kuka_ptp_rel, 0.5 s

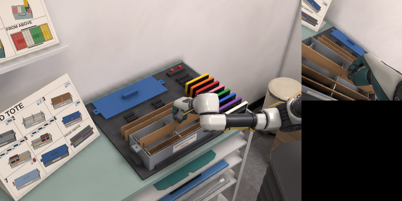R joints -9 27 112 -14 -83 68, 376 -446 121, 7 -11 -99, 52 -85 13, 0, tips 15 42 124, 24 53 125, 6 54 125, -10 43 56, -22 42 51. Torso joints 435. Base. Camera 508 535 1106, -1 -75 -67, -100 3 -1

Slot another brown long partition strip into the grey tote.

PTP_REL {A1 -0.41, A2 -2.15, A3 -3.88, A4 -2.18, A5 4.25, A6 0.56}
